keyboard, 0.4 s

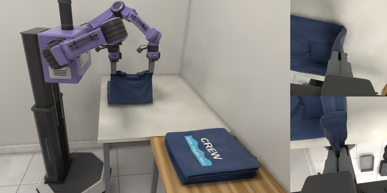R -165 409 1167, 0 100 0, 26 0 -97, 7. L 61 409 1227, 0 100 0, 26 0 -97, 4. Base. Camera 638, 2 44 90, 100 -6 0

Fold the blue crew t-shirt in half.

R> d1 s14 e3 x1 L> d4 r1 s25 e3 x4 B 0 0 2.4
